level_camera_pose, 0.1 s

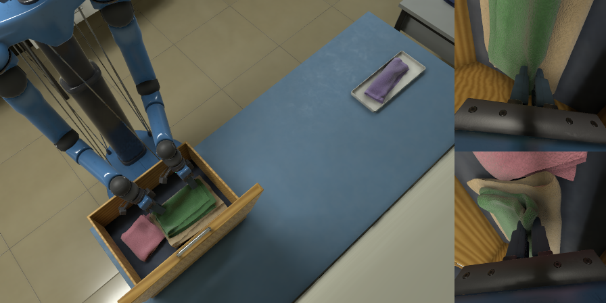R -382 1525 473, 51 84 -17, -55 47 68, 12. L -251 1523 580, 35 88 -32, -55 47 69, 12. Base. Camera 2425, -6 90 43, 100 7 0
R404881368551584483445547568012 L437881395535588468445547569012 B500500500

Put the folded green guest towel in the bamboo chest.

R404881369549586486443543570042 L437881395533590471444543570042
